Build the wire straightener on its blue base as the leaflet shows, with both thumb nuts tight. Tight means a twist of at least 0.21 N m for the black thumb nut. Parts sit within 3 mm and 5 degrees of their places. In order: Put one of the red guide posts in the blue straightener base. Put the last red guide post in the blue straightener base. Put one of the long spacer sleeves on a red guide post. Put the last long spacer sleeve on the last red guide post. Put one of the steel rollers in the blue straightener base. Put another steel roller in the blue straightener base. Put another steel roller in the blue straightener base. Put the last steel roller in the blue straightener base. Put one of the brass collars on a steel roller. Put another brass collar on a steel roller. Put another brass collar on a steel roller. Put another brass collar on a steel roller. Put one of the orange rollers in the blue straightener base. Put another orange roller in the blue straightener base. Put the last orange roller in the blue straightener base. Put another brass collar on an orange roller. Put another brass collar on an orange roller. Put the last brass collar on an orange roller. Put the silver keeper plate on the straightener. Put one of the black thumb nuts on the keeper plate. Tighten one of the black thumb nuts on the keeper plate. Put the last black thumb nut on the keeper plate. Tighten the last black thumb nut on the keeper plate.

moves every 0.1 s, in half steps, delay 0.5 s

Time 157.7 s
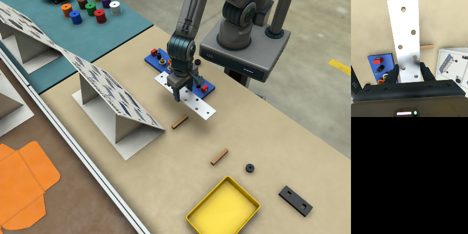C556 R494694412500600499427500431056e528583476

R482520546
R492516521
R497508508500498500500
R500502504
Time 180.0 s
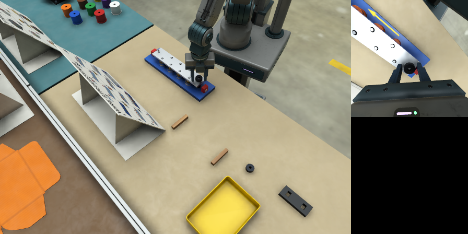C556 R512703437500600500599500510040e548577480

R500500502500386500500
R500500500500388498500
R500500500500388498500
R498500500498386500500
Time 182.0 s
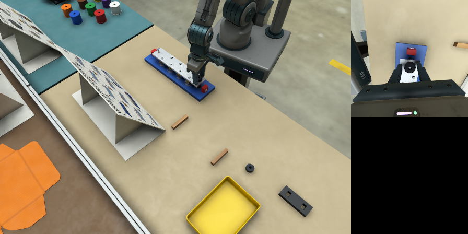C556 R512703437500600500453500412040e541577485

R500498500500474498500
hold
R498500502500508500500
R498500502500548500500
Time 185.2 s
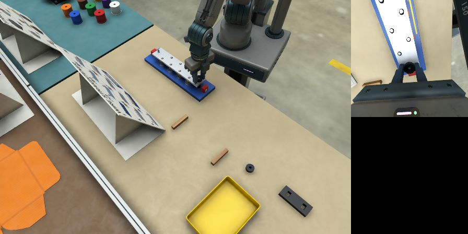C556 R512704437500600499588501548029e547577481

R500500502502526498500
hold
hold
R500500502500500500515
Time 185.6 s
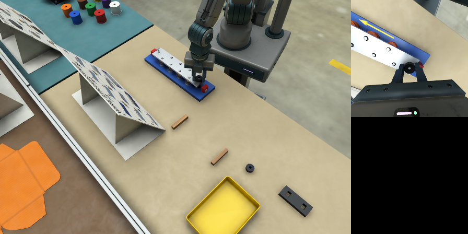C556 R511704437499600499595500469029e549577480

R500500502500500500511
hold
hold
R500500498500492500500
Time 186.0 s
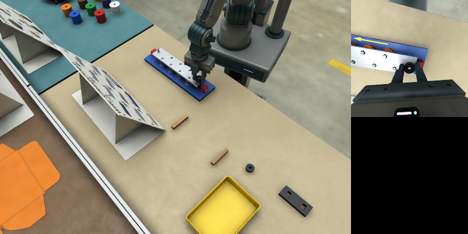C556 R511704437500600500587500450029e550577479

R500500500500454500500
R500500500500412500500
R500500500500390500500
R500500500498386500500
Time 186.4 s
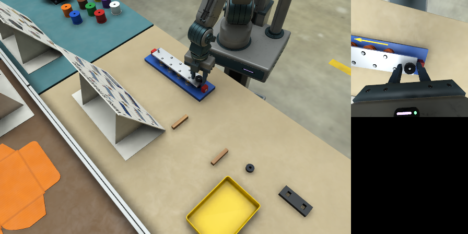C556 R512704437500600500587500450040e550577479

R500498500498386500500
R500498500500388500500
R500500500500388500500
R500502500500386498500
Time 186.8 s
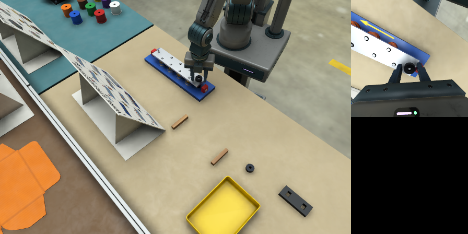C556 R512704437500600500599500490040e549577480

R500500500500386498500
R500500500498386500500
R500500500498388500500
R500500500500388500500
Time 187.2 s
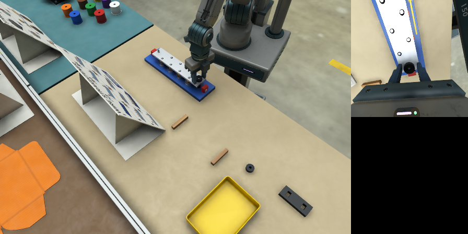C556 R512704437499600500575500566040e547577481

R500500500500386500500
R500500500500386500500
R500498500498388500500
R500500500498388500500
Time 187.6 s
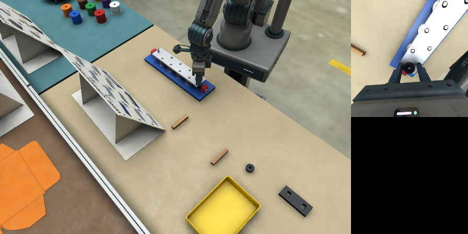C556 R512704437500600500502500600040e545577482

R500500500500386500500
R500500500500386500500
R498500500500386500500
R498500502500388500500
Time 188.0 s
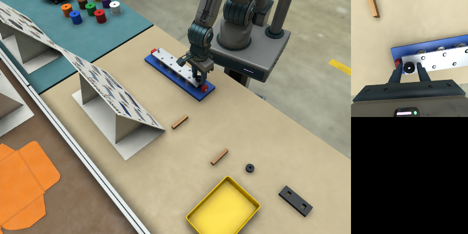C556 R512704437500600500428500570040e544577483

R500500500500388500500
R500500500500386500500
R500500500500386500500
R500500500498388498500
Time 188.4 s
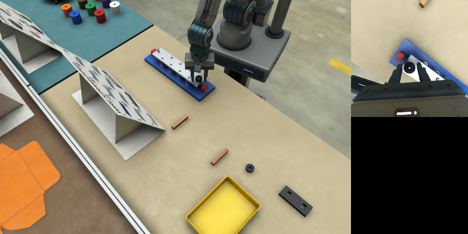C556 R512704437500600500400500495040e543577484

R500500500498388498500
R500500502500386500500
R500500500500386500500
R500500500500394500460
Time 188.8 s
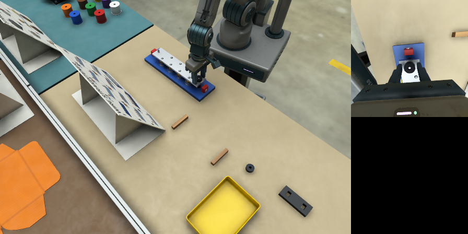C556 R511704437500600500436500423040e541577485

R498500500498432500500
hold
hold
R500498502500508500500
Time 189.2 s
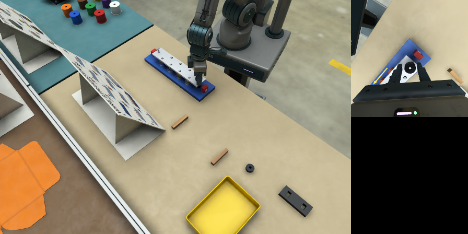C556 R512704437500600500512500401040e539577486

R500500502500546500500
R500500502500588500500
R500500502502612500500
R500500502502616500500
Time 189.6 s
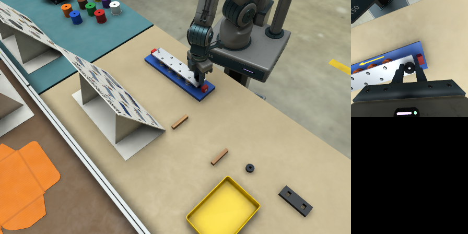C556 R512704436500600500551500414028e538577487

R500500502502614500500
R500500502502614500500
R500500502502614500500
R500500502502614500500
